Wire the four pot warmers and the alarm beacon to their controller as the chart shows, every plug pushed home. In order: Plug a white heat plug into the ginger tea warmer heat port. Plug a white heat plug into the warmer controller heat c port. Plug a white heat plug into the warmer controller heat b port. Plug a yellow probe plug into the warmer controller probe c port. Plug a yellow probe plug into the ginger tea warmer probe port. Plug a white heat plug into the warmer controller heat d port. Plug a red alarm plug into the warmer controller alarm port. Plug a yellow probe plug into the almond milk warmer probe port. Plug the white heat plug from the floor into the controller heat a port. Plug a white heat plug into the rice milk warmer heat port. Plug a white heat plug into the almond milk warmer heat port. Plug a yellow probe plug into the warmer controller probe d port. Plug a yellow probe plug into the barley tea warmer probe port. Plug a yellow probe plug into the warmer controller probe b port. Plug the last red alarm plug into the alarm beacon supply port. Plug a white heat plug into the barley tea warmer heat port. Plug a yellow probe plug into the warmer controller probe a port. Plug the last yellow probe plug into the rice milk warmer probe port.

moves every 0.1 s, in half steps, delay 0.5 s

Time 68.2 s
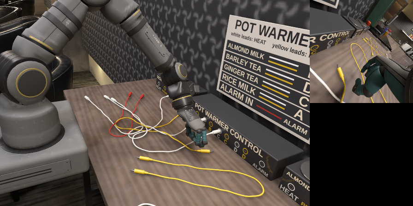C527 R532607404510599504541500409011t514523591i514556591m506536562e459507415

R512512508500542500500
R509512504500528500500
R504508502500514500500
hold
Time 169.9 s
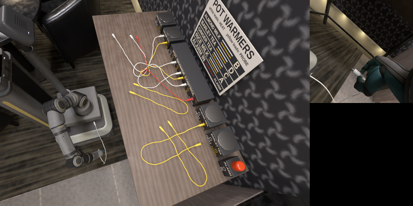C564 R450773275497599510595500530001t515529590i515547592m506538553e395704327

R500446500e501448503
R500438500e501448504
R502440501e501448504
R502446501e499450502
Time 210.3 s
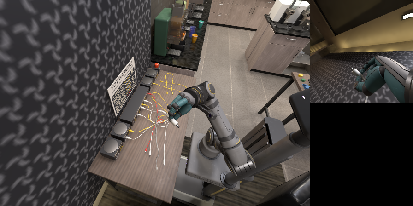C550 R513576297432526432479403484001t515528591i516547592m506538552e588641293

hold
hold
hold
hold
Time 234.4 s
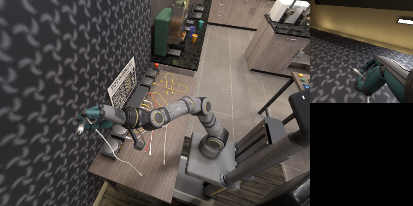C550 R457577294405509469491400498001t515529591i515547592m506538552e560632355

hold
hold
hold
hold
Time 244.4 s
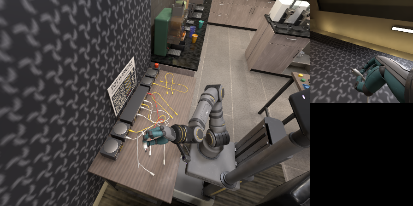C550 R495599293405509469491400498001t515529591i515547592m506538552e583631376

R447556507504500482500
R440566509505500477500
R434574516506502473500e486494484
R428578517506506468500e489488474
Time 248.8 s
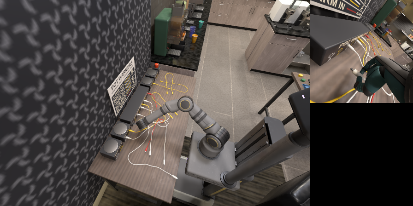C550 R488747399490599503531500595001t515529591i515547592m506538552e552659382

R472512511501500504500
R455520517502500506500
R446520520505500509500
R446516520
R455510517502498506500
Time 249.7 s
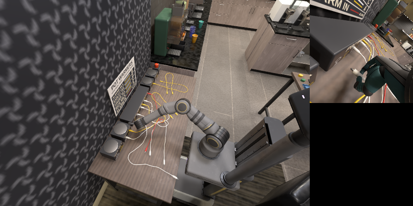C550 R478751404486599505531499595001t515529591i515547592m506538552e547666379

R494500502
R494498502
hold
hold
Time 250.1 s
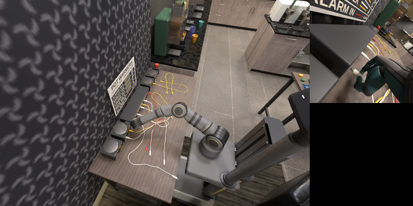C550 R473752405484599505531500595001t515529591i515547592m506538552e544670378

hold
R492500503
R486500502
R482500504
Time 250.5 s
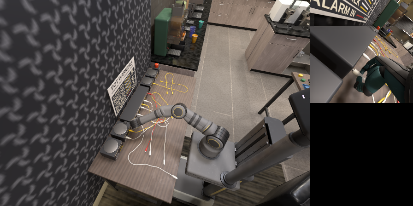C550 R472752405484599506531500595001t514529590i515547592m506538552e544670377

R482498502
R482498502
R480498502
hold
hold
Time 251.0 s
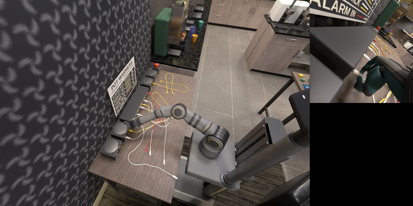C550 R472752406484599506532499595001t513529590i515547592m506538552e543672377

hold
R496500499e502504506
R501500497t504512495i503487491
Rt501504498i501495497
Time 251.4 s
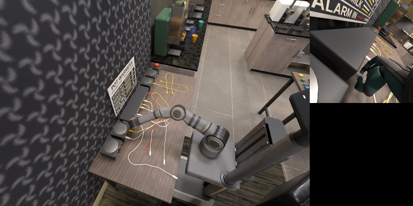C550 R470752406484599506532499595001t512529590i515547592m506538552e542673376

Rt499500500i500501500
Rt499499500i500501500
R499502498t500498500i500501500
Rt500497500i500502499
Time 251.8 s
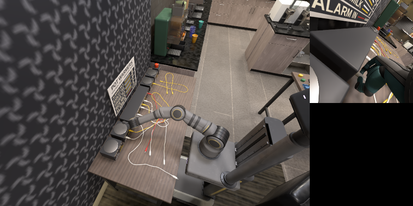C550 R470752406484599506531499595001t513529590i515547592m506538552e543673377

Rt500495500i499505499m500500502
Rt501496500i499506499m500499505
Rt501499500
Rt502500500i500501500m500500505
R500496500m499500505
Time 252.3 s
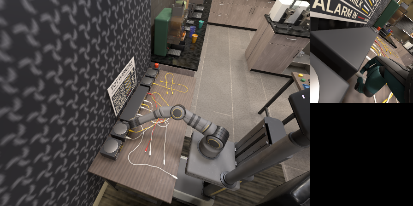C550 R470752406484599506531500595005t512527590i515550592m506538552e543673377

R502484499m499500505
R504470499t500498500i500501500
R512456498
R518450496500498500500t500499500
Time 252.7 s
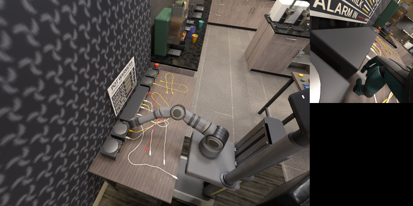C550 R470752405484599506531500595010t513524590i514556591m506537557e543673377

R520458491499486498500
R522470484499472498500
R530480469499456498500e547440522
R536482455499442498500e557432521
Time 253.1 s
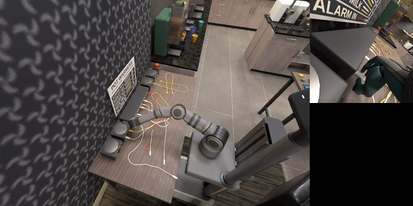C550 R470749405484599506531500595011t514523590i515556591m505537562e544669377

R539484441499434498500e561432513
R539486432499430498500e559436506
R539490428499430498500
R537492427499430498500
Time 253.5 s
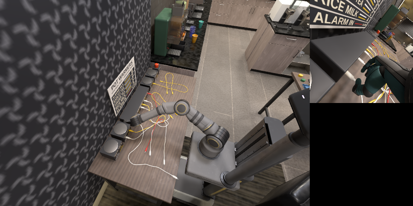C550 R475741402484599503516499599011t514523590i515556591m505537562e550659380

R534494424499432496500
R533496422499432496500
R532496420499432498500e539470496
R533498422499430498500
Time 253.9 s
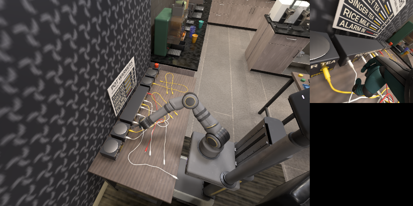C550 R481739391484599498478499598011t514523590i515556591m505537562e561647381

R531500420499430498500
R529500421499432498500
R528502419500432500500
R528502419500432500500
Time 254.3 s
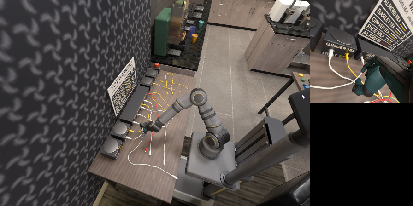C550 R489738375489599491434499575011t514523590i515556591m505537562e569639380

R528504419500430500500
R527504422499430498500
R527506422500432500500
R525508422500432500500
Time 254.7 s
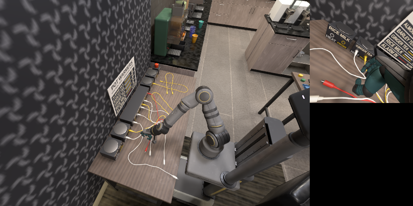C550 R494738362494599489410500544011t514523590i515556591m505537562e573636379

R524510425500432500500
R522510427500430500500
R524514431500430500500
R521516436500430500500
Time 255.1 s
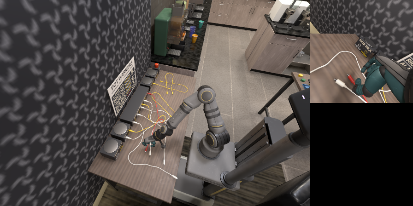C550 R499739346500599488400500501011t514523590i515556591m505537562e574636379

R518522446500432500500
R515524455500438500500
R510522472500452500500e462510475
R504516486500468500500
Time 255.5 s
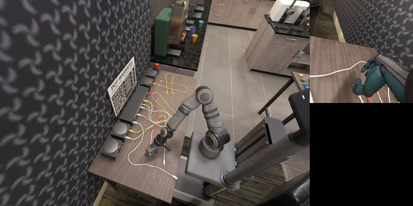C550 R504741332504599490410500457011t514523590i515556591m505537562e569636376

R501508496500482500500
hold
hold
hold
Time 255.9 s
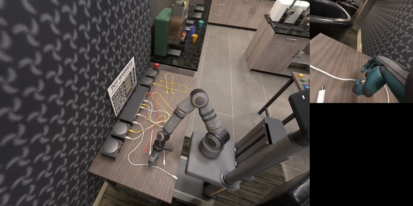C550 R508745322508599493435500424011t514523590i515556591m505537562e561638372

B496501500
B484503500
B469507500
B456510500
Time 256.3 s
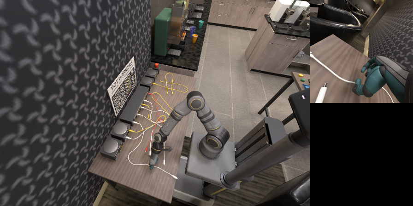C550 R508746321509599494444500417011t514523590i515556591m505537562e560639370

B450511500
B451510500
B460508500
B474505500
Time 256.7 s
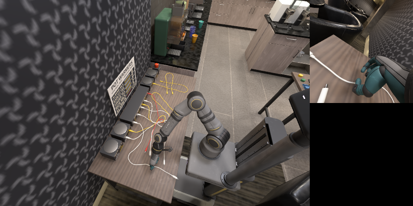C550 R513747318509599493444500417011t514523590i515556591m505537562e565639367

hold
R495502504
hold
hold
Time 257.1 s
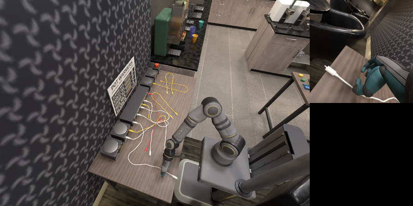C550 R532746307508599494444500417011t514523590i515556591m505537562e583639357

hold
hold
hold
R515510499500496500500
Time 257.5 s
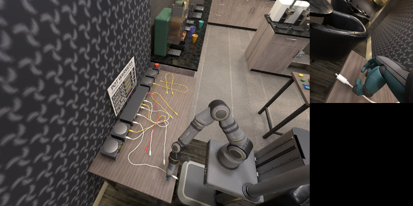C550 R534746306509599494444500417011t514523590i515556591m505537562e585639355

R528524497500494500500e494510508
R536540494500490500500e489522516
R532546496500488500500e482532523
R522544497
